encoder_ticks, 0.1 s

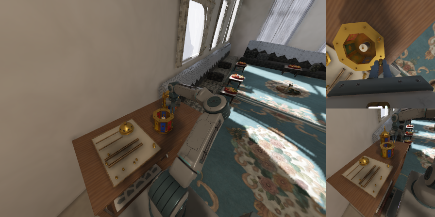R joints -92 -61 -106 86 -59 78 35, 440 -406 224, -1 0 -100, -71 -71 1, 11. Torso joints 530. Base. Camera -13 121 794, 58 -54 -61, -68 -74 1
1006,1350,838,3030,1380,2936,2446,11,530,0,0,2048

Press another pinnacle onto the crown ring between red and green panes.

1004,1350,837,3028,1380,2936,2446,0,530,0,0,2048
